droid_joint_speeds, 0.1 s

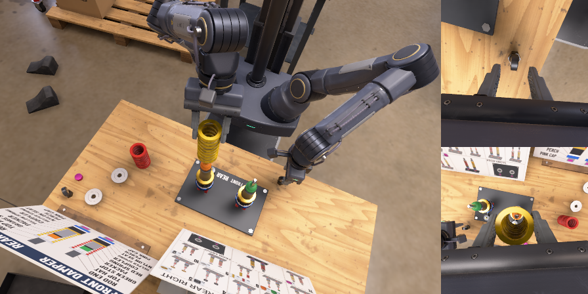R joints -18 41 56 45 -60 104 29, 518 2 389, 35 10 -93, 28 -96 0, 51. L joints 46 20 58 116 -41 64 -47, 379 240 74, 0 0 -100, -98 -18 0, 42. Torso joints 374. Base. Camera 799 99 916, -45 -11 -89, -39 92 8

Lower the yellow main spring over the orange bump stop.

[0.37, -0.10, 0.04, 0.68, 0.16, -0.42, 0.25, 0.62, 0.00, 0.00, 0.00, 0.00, 0.00, 0.00, 0.00, 0.62, 0.000, 0.000, 0.000, 0.00]
